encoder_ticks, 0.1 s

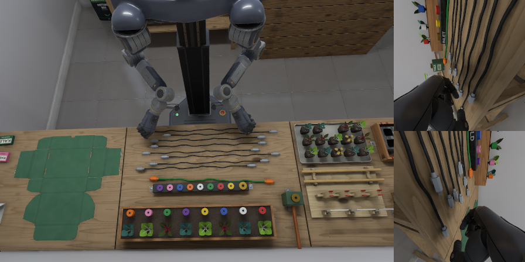R joints -37 -27 2 117 -53 -83 21, 304 -271 41, -5 -73 -68, 100 0 -7, 12, tips 17 28 106, 17 66 107, 6 44 74, -10 40 66, -22 39 59. L joints -34 -27 1 117 -54 -83 20, 299 276 38, -8 74 -67, -100 -3 8, 13, tips 17 -27 106, 17 -67 108, 6 -44 75, -9 -40 66, -21 -39 60. Torso joints 658. Base. Camera 761 57 1143, -37 -4 -93, 2 100 -5
1632,1741,2068,3381,1444,1103,2282,12,17,28,106,17,66,107,6,44,74,-10,40,66,-22,39,59,1661,1738,2055,3375,1438,1104,2277,13,17,-27,106,17,-67,108,6,-44,75,-9,-40,66,-21,-39,60,658,0,0,2048

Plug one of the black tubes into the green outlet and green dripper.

1628,1738,2070,3330,1439,1135,2328,12,17,27,106,17,66,107,6,44,75,-10,40,66,-21,39,59,1656,1734,2056,3326,1432,1133,2325,13,17,-27,106,17,-67,107,6,-44,75,-9,-40,66,-21,-39,60,658,0,0,2048
